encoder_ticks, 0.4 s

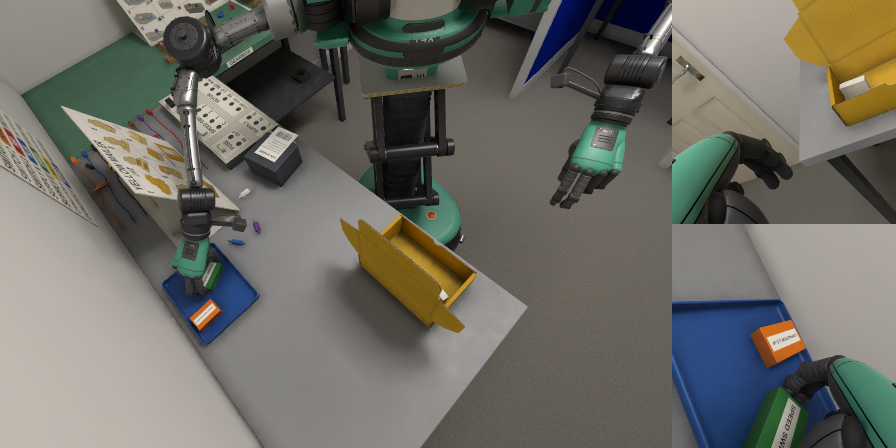R joints 88 78 -110 81 56 -34 42, 512 -566 820, -5 -16 -99, 96 -30 1, 65, tips 15 8 124, 24 88 125, 6 88 125, -10 41 58, -21 40 53. L joints 36 90 -39 132 68 -41 23, 439 242 967, 13 -6 -99, -88 46 -15, 60, tips 15 -9 124, 24 -84 125, 6 -84 125, -10 -40 66, -22 -39 60. Torso joints 267. Base. Camera 810 -163 1559, -49 -9 -87, 3 99 -12
3047,2937,798,2971,2690,1660,2525,65,15,8,124,24,88,125,6,88,125,-10,41,58,-21,40,53,2456,3073,1610,3552,2817,1587,2312,60,15,-9,124,24,-84,125,6,-84,125,-10,-40,66,-22,-39,60,267,0,0,2048

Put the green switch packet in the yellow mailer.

3080,2970,826,3009,2717,1606,2477,50,16,26,123,23,78,125,6,78,124,-11,42,56,-21,41,51,2456,3074,1610,3552,2818,1588,2312,60,15,-10,124,24,-84,125,6,-84,125,-10,-40,66,-21,-39,59,267,0,0,2048
